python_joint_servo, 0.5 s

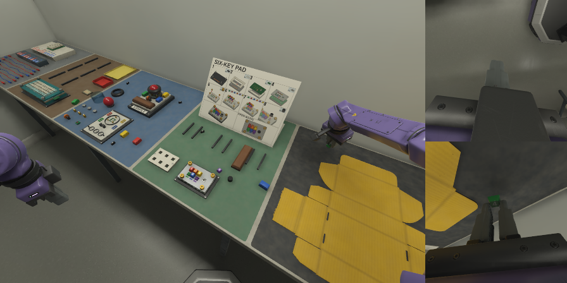R joints 106 45 44 64 71 70 -116, 638 -499 68, 20 -37 -91, 89 47 1, 14. L joints 127 111 63 129 -48 -130 18, 331 439 151, 0 0 -100, -77 -64 0, 0. Torso joints 745. Base. Camera 128 1 639, 66 2 -75, 2 -100 0
right.servo_j([1.858, 0.794, 0.767, 1.120, 1.232, 1.224, -2.029])
right.gripper.move(0.014)
left.servo_j([2.212, 1.935, 1.099, 2.248, -0.832, -2.271, 0.307])
left.gripper.move(0.000)
torso.move(0.745)
base.move(0.000, 0.000, 0.000)

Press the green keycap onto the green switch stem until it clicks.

right.servo_j([1.888, 0.492, 0.776, 1.177, 1.267, 1.722, -1.299])
right.gripper.move(0.010)
left.servo_j([2.212, 1.936, 1.100, 2.249, -0.832, -2.272, 0.307])
